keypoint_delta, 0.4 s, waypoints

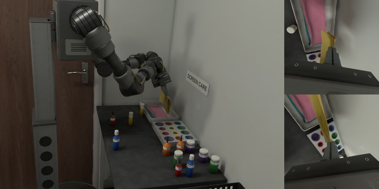R 191 565 1573, 43 90 2, 90 -43 5, 2. L 180 565 1743, 42 91 2, 90 -42 5, 2. Base. Camera 797, 3 34 94, 100 -7 0

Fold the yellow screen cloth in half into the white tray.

R504499513507497500499500500 L506499513498500500507497501 B500500500
